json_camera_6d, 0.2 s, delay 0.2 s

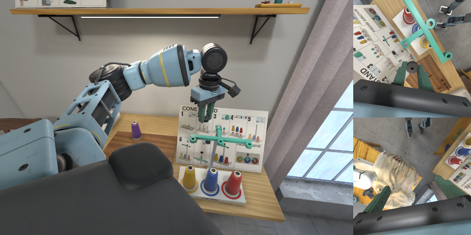R 380 114 79, 0 82 57, -61 -45 65, 110. L 104 0 543, 1 81 58, -84 32 -44, 26. Base. Head 53 34. Camera 636, 0 -83 -56
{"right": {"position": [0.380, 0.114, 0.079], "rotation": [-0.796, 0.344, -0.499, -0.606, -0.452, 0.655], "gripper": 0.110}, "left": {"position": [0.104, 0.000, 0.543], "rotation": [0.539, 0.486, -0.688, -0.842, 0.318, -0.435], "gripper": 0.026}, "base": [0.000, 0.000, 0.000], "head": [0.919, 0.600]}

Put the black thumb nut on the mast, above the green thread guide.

{"right": {"position": [0.380, 0.113, 0.079], "rotation": [-0.795, 0.345, -0.498, -0.606, -0.452, 0.655], "gripper": 0.110}, "left": {"position": [0.136, -0.022, 0.505], "rotation": [0.771, 0.367, -0.521, -0.637, 0.453, -0.623], "gripper": 0.000}, "base": [0.000, 0.000, 0.000], "head": [0.919, 0.601]}
